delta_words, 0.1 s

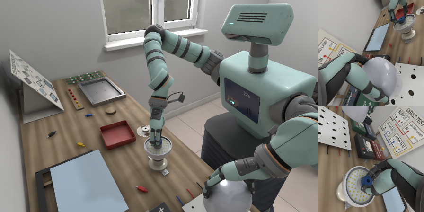R -5 462 495, 0 100 0, -25 0 -97, 22, tips 13 21 105, 18 57 105, 4 55 106. L 158 398 259, 0 100 0, 100 0 -2, 81, tips 13 13 102, 18 -89 104, 4 -89 106. Base. Camera 591, 0 54 84, 100 0 0

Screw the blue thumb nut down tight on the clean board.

R away 1 cw 19 close 18t501519494i499485496m500495497 L right 1 tipaway 0 close 6t499480503i499528503m501514501 B500500500
